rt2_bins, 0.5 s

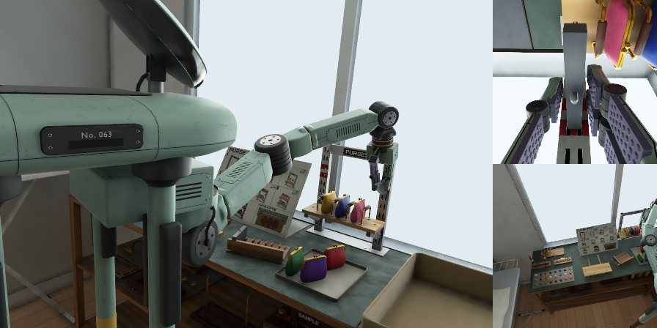R 948 -28 1036, 32 6 -94, -22 98 -1, 24. Base. Camera -165 -648 1354, 63 74 -23, 77 -64 6

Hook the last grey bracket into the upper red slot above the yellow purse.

0 126 128 133 128 128 128 192 128 128 128
